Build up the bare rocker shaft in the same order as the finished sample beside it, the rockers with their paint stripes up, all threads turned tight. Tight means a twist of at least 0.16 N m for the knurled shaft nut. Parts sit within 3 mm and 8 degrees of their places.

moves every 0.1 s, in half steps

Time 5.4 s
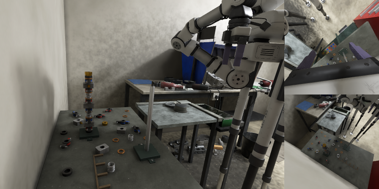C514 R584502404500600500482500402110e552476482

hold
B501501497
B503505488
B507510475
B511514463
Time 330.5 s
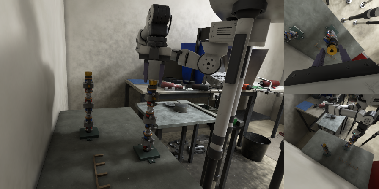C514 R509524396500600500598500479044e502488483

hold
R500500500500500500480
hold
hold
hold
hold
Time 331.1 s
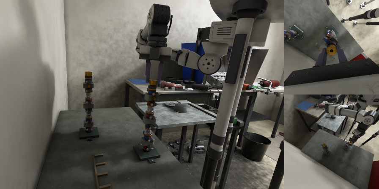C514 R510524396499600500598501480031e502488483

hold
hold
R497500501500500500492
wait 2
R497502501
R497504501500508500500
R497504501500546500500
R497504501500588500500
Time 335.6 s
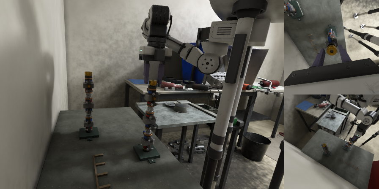C514 R509524396500600500593500537044e510467486

R498498499500412500500e479544496
R498500499500392500500
R500502500500390500500
R500500500499390502500e481550493
R502500501499390502500e490530494
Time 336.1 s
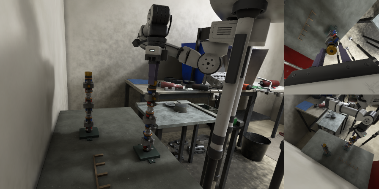C514 R509524396500600500521501598044e505480485

R500500500502390501500e495510497
R500500500502390501500e501494498
R500500500500390500500e500502500
R500502500500388500500e502498501
R500500500500388500500e500500500
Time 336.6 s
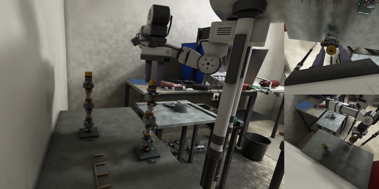C514 R509524396499600500427499568044e505481485

R500500500500390500500e497510498
R500500500500390500500e498506499
R500500500500390500500e500502500
R500500500500390500500e502496501
R500500500500390500500e500500500
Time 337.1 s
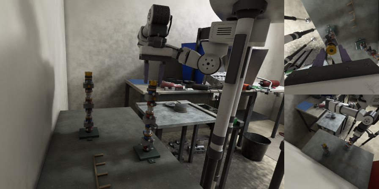C514 R509524396499600500404499473044e504481484

R500500500500390500500e502494501
R500500500500388500500e499502497
R500500500500388500500e502496501
R500500500500390500500e499502497
R500500500502390501500e500496500
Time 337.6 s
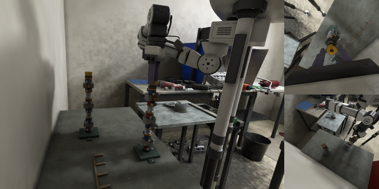C514 R509524396500600500474500403044e504481485

R500500500500390500500e499502497
R500500500500390500500e503492502
R500500500500390500500e500500500
R500500500500388500500e500500500
R500500500500388500500
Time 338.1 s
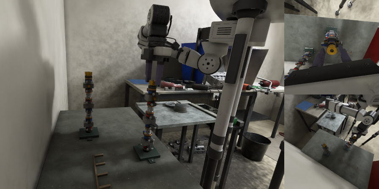C514 R509524396500600500569500428044e505481485

R500500500502390501500
R500500500502398501500e488532490
R500500500500436500500
R500500500500476500500
hold
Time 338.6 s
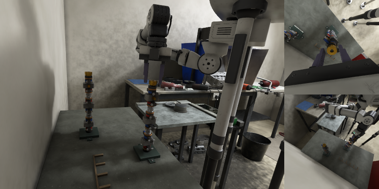C514 R509524396499600500598501480044e502487483

R500500500500500500480
hold
hold
hold
hold
hold
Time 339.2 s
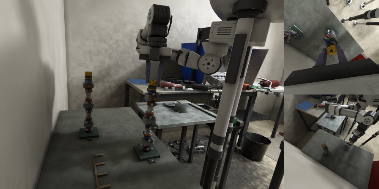C514 R510524396500600500598500480031e502487483

R497500501500500500492
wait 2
R497502501
R497504501500508500500
R497504501500546500500
R497504501500588500500
R497504501500608500500
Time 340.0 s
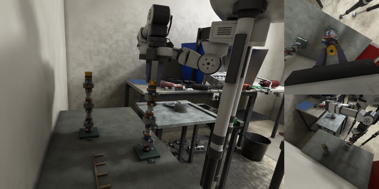C514 R510524396500600500581500441031e504484484

R497504501500612500500
R497504501500612500500
R497504501500612500500
R497504501500612500500
R497504501500614500500e508482503
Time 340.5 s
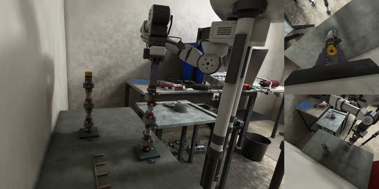C514 R510524396499600500492500400031e508471486

R497504501500614500500e503494502
R497502501500612500500e500500500
R497502501500612500500e497508501
R499502502500612500500e499504502
R499502502500612500500e501500503
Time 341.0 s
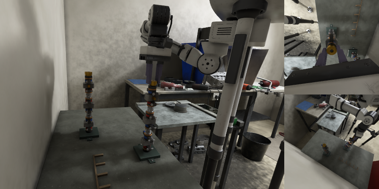C514 R510524396500600500410500456031e508471486

R499502502500612500500e503494502
R499502502500614500500e497506501
R499502502500612500500e502498501
R499502502500612500500e500502500
R499502502500612500500e499504502
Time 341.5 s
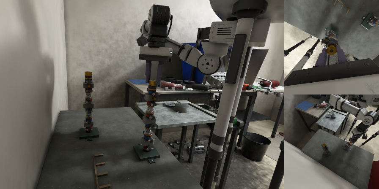C514 R509524396499600500416499555031e509471486

R499502502500612500500e497506501
R499502502500610500500e502496504
R499502502500610500500e502498501
R499502502500610500500e497506501
R499502502500612500500e499502502
